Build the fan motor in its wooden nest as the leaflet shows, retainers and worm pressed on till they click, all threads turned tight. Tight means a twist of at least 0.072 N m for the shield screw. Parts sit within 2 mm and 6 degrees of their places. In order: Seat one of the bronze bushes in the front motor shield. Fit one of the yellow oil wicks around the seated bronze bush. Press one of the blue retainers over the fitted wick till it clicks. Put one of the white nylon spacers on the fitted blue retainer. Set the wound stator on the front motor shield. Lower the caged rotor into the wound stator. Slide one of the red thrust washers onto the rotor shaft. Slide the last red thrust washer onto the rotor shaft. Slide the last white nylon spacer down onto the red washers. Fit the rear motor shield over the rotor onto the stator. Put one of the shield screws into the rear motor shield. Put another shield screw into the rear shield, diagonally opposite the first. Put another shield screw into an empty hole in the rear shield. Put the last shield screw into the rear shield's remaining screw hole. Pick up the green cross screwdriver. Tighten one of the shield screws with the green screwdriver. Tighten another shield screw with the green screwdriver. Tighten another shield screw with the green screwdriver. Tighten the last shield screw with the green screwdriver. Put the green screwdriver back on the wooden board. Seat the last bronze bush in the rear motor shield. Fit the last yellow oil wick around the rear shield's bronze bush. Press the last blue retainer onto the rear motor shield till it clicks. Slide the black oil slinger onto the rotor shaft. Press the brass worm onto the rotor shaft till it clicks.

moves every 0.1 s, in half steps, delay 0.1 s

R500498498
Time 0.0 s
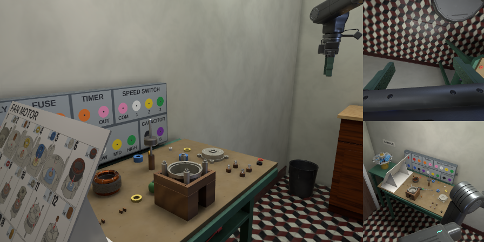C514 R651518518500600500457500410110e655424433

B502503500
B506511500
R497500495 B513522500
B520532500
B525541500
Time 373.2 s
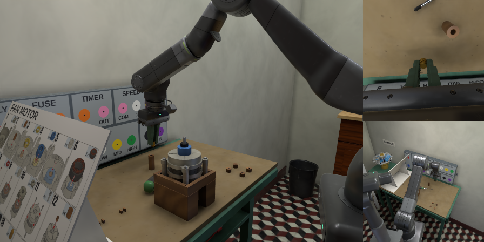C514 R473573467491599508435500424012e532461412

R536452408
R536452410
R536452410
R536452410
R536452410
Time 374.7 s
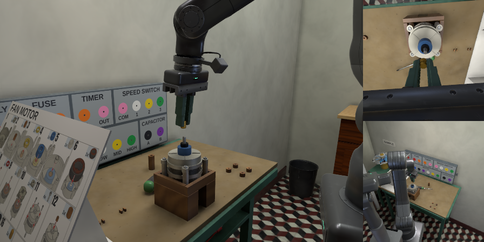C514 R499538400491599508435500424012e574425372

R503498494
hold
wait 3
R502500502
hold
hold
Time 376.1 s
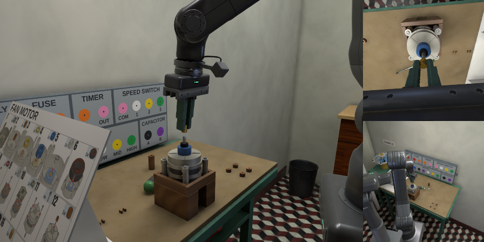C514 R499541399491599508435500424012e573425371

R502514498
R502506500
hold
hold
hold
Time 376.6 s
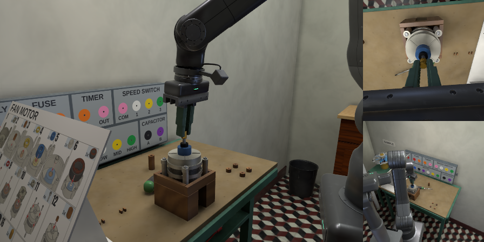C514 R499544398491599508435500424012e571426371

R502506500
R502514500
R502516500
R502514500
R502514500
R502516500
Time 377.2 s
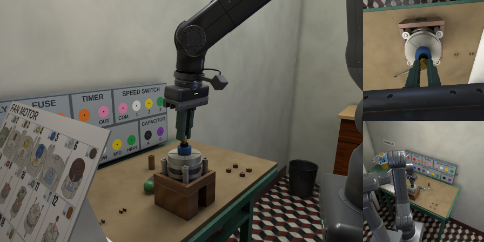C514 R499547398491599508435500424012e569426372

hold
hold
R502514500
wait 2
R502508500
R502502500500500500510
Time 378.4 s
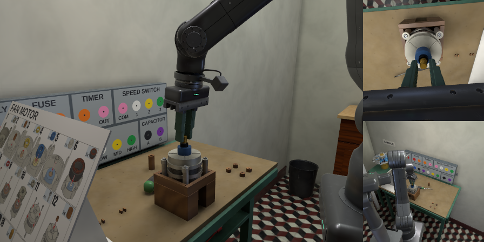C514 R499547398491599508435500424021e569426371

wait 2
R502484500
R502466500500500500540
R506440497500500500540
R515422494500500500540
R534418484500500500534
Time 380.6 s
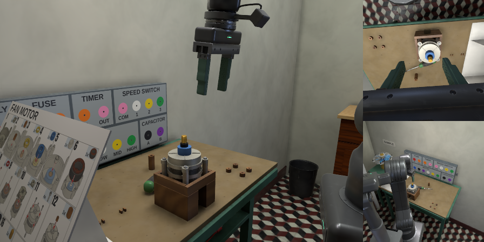C514 R515518391491599508435500424070e602420368

done
